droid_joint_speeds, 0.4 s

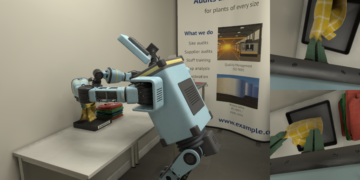R joints 117 7 -77 61 69 -90 54, 668 -35 203, 31 1 -95, -4 -100 -2, 2. L joints 116 21 -86 68 89 -67 -47, 679 72 170, 28 -34 -90, -95 0 -30, 4. Torso joints 395. Base. Camera -530 1349 616, 50 -85 -19, -87 -50 -4

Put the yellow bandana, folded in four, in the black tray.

[-0.04, 0.10, 0.08, 0.13, 0.03, 0.07, 0.02, 0.97, 0.12, -0.13, -0.10, -0.06, -0.10, -0.20, 0.15, 0.96, 0.000, 0.000, 0.000, 0.000]
